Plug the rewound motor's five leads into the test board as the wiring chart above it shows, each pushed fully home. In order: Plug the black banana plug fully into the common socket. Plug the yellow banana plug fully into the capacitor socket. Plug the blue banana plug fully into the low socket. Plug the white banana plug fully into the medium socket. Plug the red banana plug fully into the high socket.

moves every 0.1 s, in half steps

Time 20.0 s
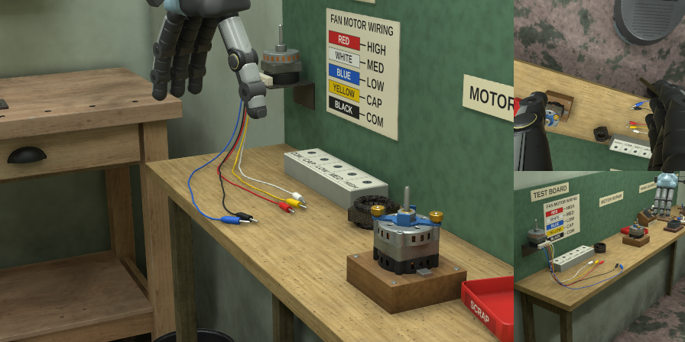C517 R478561538500600500439500579152t500408676i530590678m500590678r470590678e428388542

hold
Ri500503499r500503499
Ri500513494r500513494
Ri500520490r500520490
Ri500528483r500528483
Ri500521485r500521485
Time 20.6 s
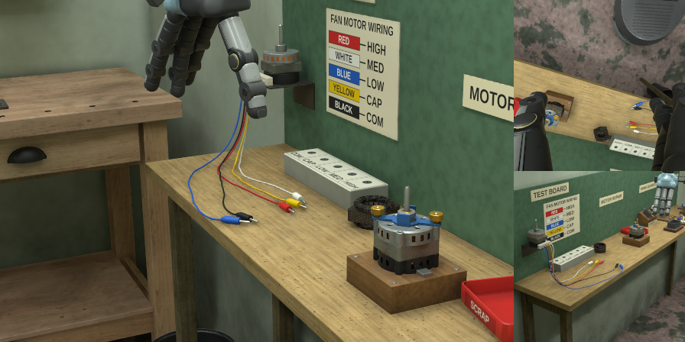C517 R478561538500600500439500579152t500407676i530616665m500590678r470616665e428388542

Ri500511491r500511491
Ri500505496r500505496
hold
Ri500507494r500507494
R501502508498498500500t500504500m500497500
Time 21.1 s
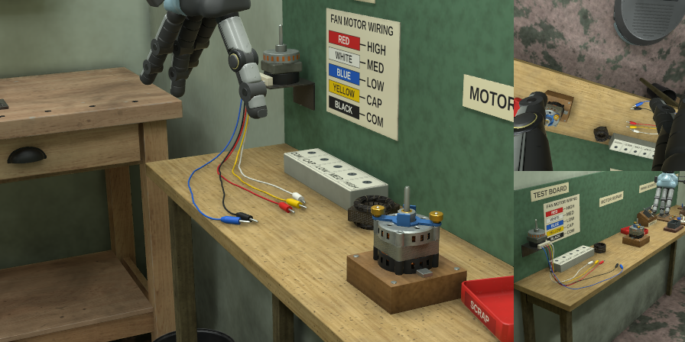C517 R478561538500600500439500579152t500407676i530623659m500590678r470623659e428388542

R501508520498496502500t500507500m500493500
R504514533495492503500t500510500m500490500
R506518543493490505500t500510499m500490499
R506520547493488505500t500510499m500490499
R505522549494488503500t500508500m500490500
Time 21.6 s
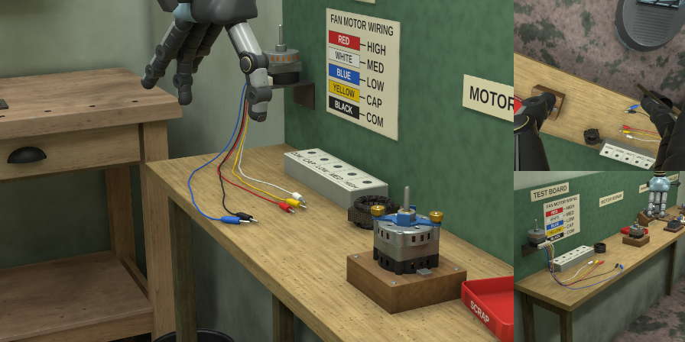C517 R480565548497600495432502573129t500422676i530625657m500574678r470625657e433391552

R503522549494488503500t500507500m500490500
R504522547493488505500t500506500m500489500
R506522547493488505500t500507500m500489500
R508522547493490505500t500507500m500489500
R506522547494490503500t500508499m500489500
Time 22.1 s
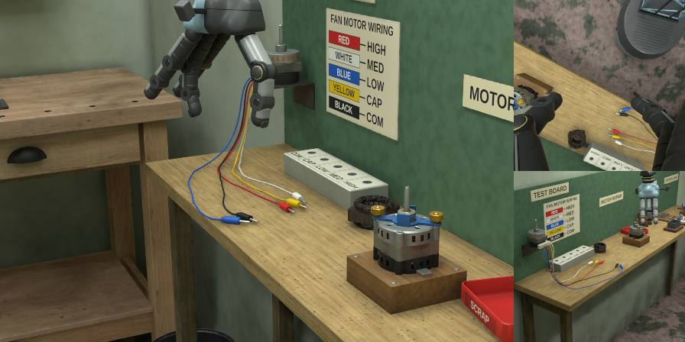C517 R481571560493599489425503566103t500431676i530625657m500558678r470625657e439397567

R506522547494488503500t500508500m500488500
R504524547494488503500t500509499m500488497
R506524547493488505500t500509500m500488492
R506524547493488505500t500509500m500489487
R506526547494488503500t500509500m500490485
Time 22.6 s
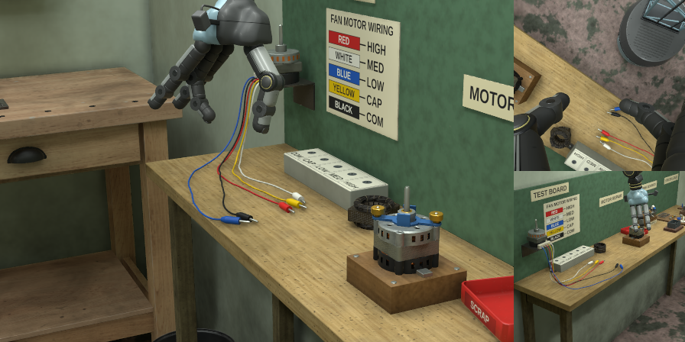C517 R482578573491598482417503556072t500443676i530625657m500538667r470625657e443404581

R504526545494488503500t500509500m500491490
R504526545494488503500t500510495m500496495
R504526545493488505500t500511490m500496499
R506526545493488505500t500511486
R506528545494488503500t500511486e504534559
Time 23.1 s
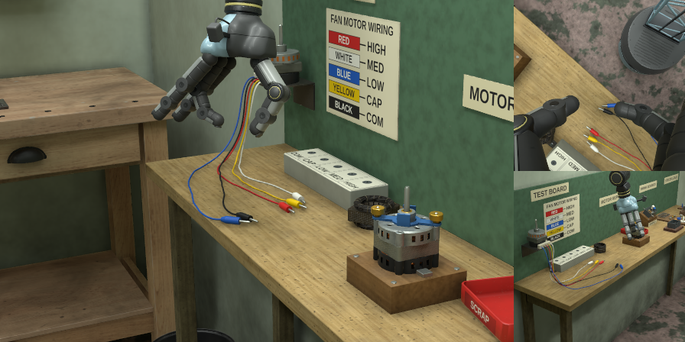C517 R484585585490596474411503546047t500460665i530625657m500531660r470625657e446412595

R504528545492488503500t500510491
R504528545491488505500t500503501i500499501m500494498r500499501
R504530545493486505500t500495504i500500499m500499500r500500499
R504532541493486505500t500498499
R504532541491486505500t500502497i500501499r500501499
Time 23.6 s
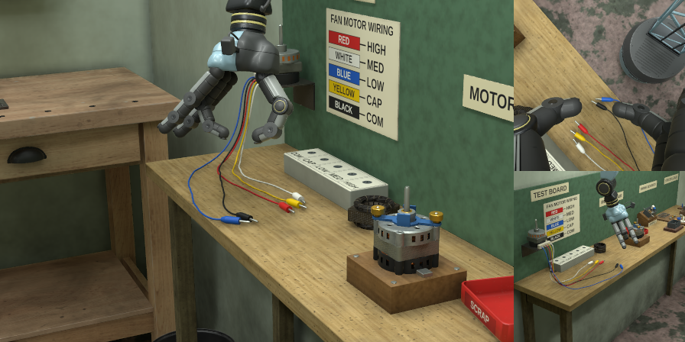C517 R485593597489593466406501535041t500464660i530621660m500528660r470621660e447423609

R504532541491486505500t500504497
R503532539491484505500m500501500
R503532535491484505500t500502499m500500499
R504534533491484505500t500502500i500503497m500501500r500503497
R502532529493484505500
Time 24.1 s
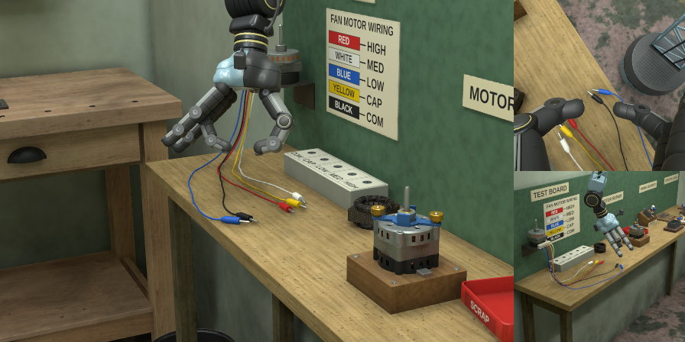C517 R486602607490590457402499521038t500467658i530622659m500529660r470622659e447435621

R503530525493486505500i500503497r500503497
R501530520491486505500
R502532516491484505500
R500530512491484505500
R499528506491486505500
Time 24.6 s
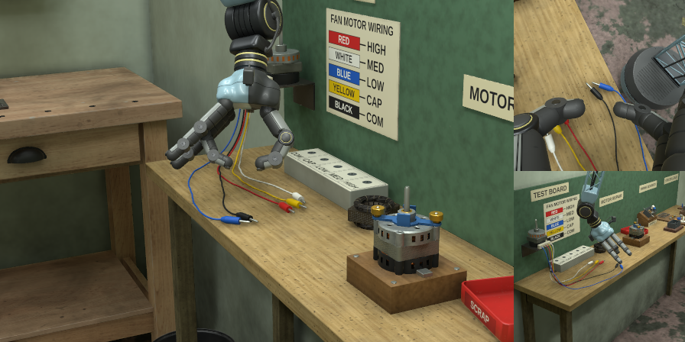C517 R486610611491585448400494507038t500468658i530622659m500530660r470622659e446446629

R500526502491484505500
R500526500493484505500
R499522496494488503500
R499518492494490503500
R499510494
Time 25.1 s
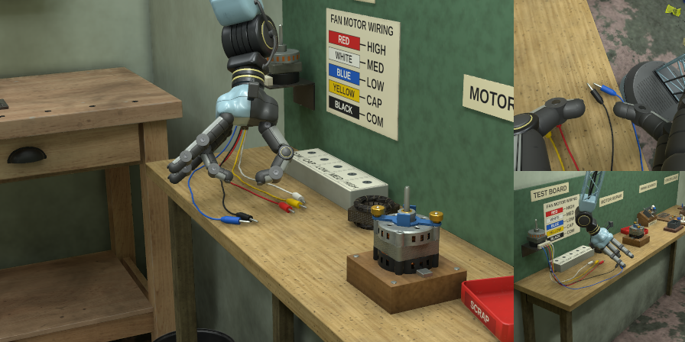C517 R486616610494581442401490496038t500468658i530622659m500530660r470622659e445455633

hold
hold
R500500500i500503497r500503497
R498510500500498500500t500504500m500496500
R496522497t500505500m500495500
R495530495i500503497m500495500r500503497
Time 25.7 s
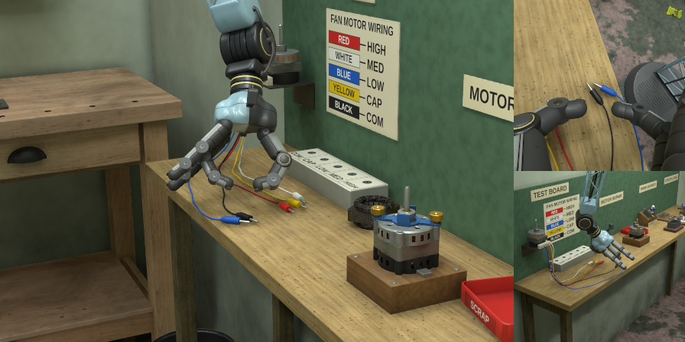C517 R486619610495581442401490495031t500471658i530621660m500526660r470621660e445457634

R493534493t500504500m500495500
R493534489m500495500
R495532489t500503499m500495500
R498526488t500503499m500495500
R498522488t500504499m500495500
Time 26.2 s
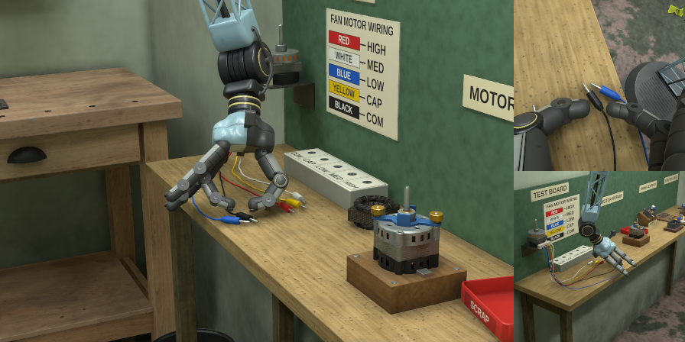C517 R485628607495581442401490495020t500475658i530621660m500519660r470621660e447465634

R499518490t500504500m500495500
R499520492t500504500m500495500
R499512496t500504500m500495500
Rt500503501m500500501
Rt500500501m500497498
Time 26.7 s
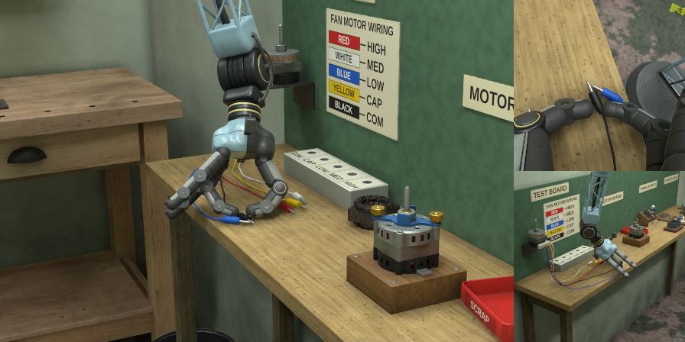C517 R485630606495581442401491495011t500480657i530621660m500514660r470621660e447467634

Rt500500499i500502498m500496497r500502498
Rt500501500i500500499m500494498r500500499
R498500500t500502500m500496499
R498496500i500501499m500498500r500501499
R498492500500500500500t500503499m500498500
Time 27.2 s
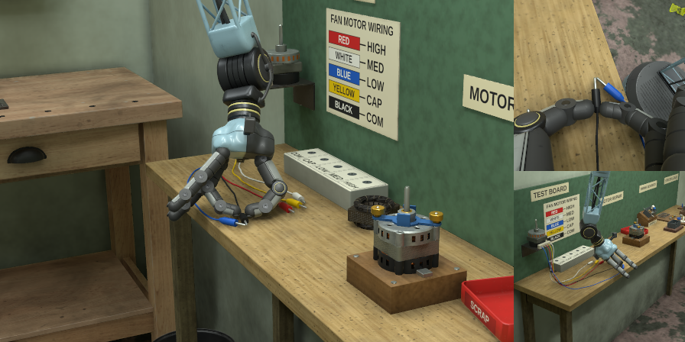C517 R484630606495581442401490495006t500481657i530616664m500510659r470616664e447467633

R500486500t500504499i500503498m500497499r500503498
R500482500i500501499m500495499r500501499
R500478500t500504499i500498501m500494498r500498501
R500474500t500505498i500496503m500493497r500496503
R500472500t500506497i500492506m500492496r500492506e493476505
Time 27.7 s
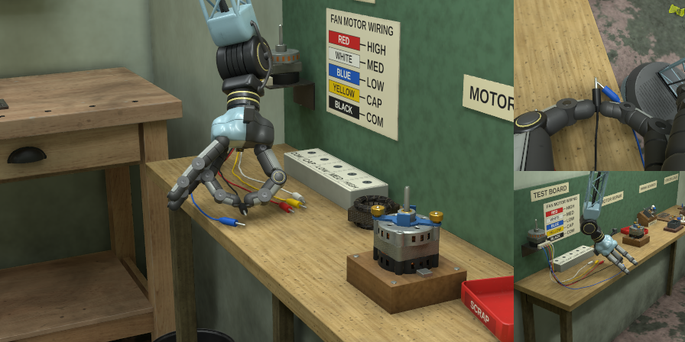C517 R484624605495582442401491495005t500482657i530615665m500510660r470615665e447462633

R500476500t500507497i500492505m500491495r500492505
R502484502i500493505r500493505
Ri500495503m500490495r500495503
Ri500495503r500495503
Ri500497502r500497501
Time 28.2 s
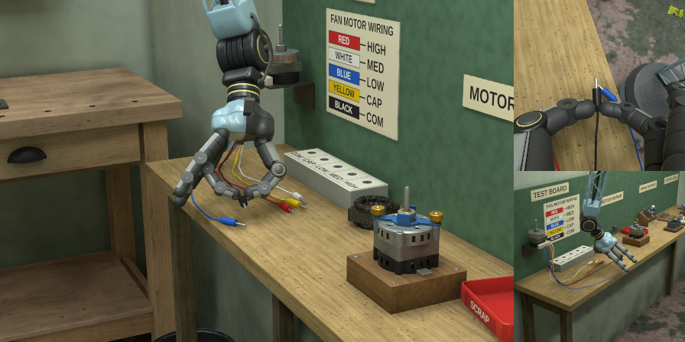C517 R484621606495581442401491495005t500482658i530604672m500511660r470604672e446459634

R500498502i500497501r500497501
R506492513506502497500i500498501r500496502
R516486530515504494500r500494503
R524478544524506489500i500497502
R529472552530508486500
